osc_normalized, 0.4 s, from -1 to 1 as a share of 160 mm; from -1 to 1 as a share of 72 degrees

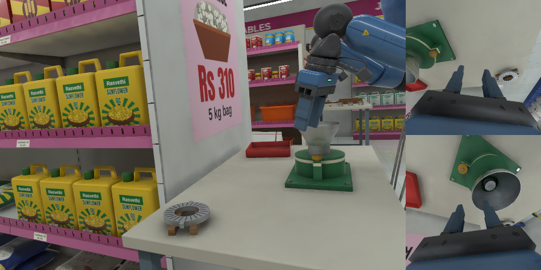R 336 -50 1051, 22 17 -96, -61 79 0, 44. L 314 248 1049, 27 -11 -96, 39 92 0, 44. Base. Camera 246 954 1140, 43 -89 -14, -90 -42 -9

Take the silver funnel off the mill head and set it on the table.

[-0.011, -0.011, -0.175, 0.000, 0.000, 0.000, 0.07, 0.000, 0.000, 0.000, 0.000, 0.000, 0.000, 0.07, 0.000, 0.000, 0.000]
